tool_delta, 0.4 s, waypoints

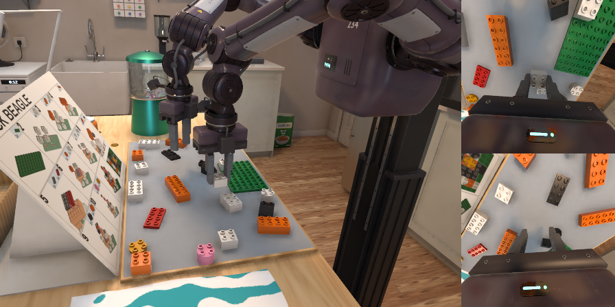R -119 323 780, 1 100 0, 44 0 90, 44. L -10 343 634, 0 100 -1, 92 0 40, 30. Base. Camera 410, 2 41 91, 100 -5 0

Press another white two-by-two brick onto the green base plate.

R578456499500501561500 L557558515500500514470
